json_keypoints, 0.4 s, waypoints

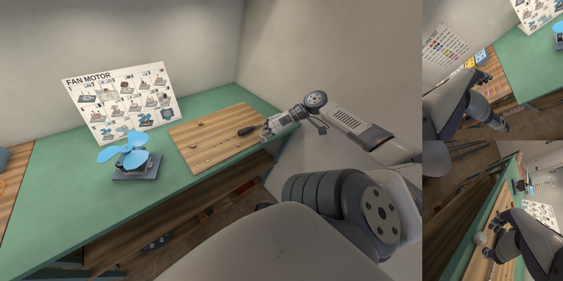R 343 -532 47, 47 -4 -88, 8 100 0, 42, tips 15 19 124, 24 75 125, 6 75 125, -9 40 66, -21 39 60. L 380 400 286, 0 0 -100, -100 0 0, 96, tips 15 12 123, 21 -106 124, 4 -106 125, -13 -107 122, -28 -104 102. Base. Camera 115 -47 511, 55 -40 -73, -59 -81 0
{"right": {"points": [287.4, -527.7, 153.1, 340.9, -562.6, 46.9, 346.1, -501.4, 47.2], "thumb": [15.0, 18.6, 124.0], "index": [23.8, 75.4, 125.5], "middle": [5.9, 74.8, 125.3], "ring": [-9.5, 40.1, 66.2], "little": [-21.0, 39.0, 60.1]}, "left": {"points": [380.4, 400.1, 405.8, 322.4, 400.0, 285.8, 438.4, 400.0, 285.8], "thumb": [15.1, 12.0, 123.1], "index": [21.1, -105.7, 124.2], "middle": [4.0, -106.2, 125.3], "ring": [-12.5, -106.9, 121.5], "little": [-28.1, -104.4, 102.2]}, "base": [0.0, 0.0, 0.000]}

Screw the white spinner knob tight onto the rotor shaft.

{"right": {"points": [287.0, -527.3, 125.6, 340.5, -562.2, 19.4, 345.7, -500.9, 19.7], "thumb": [15.1, 18.6, 124.0], "index": [23.7, 75.7, 125.5], "middle": [5.9, 75.0, 125.4], "ring": [-9.5, 40.1, 66.1], "little": [-21.4, 39.0, 60.3]}, "left": {"points": [380.4, 400.0, 405.8, 322.3, 399.9, 285.8, 438.3, 400.0, 285.8]}}
